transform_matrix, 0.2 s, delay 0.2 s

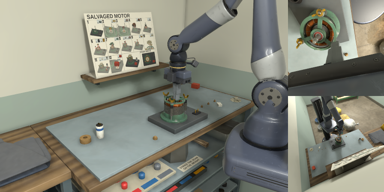R 414 -39 154, -1 0 -100, -95 33 1, 0. Base. Camera 60 850 514, 47 -81 -35, -87 -50 0
matrix: -0.325 -0.946 -0.007 0.414 -0.946 0.325 0.000 -0.039 0.002 0.006 -1.000 0.154; gripper: 0.000
base: 0.000 0.000 0.000

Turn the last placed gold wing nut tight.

matrix: 0.105 -0.994 -0.004 0.425 -0.994 -0.105 -0.006 -0.011 0.005 0.005 -1.000 0.154
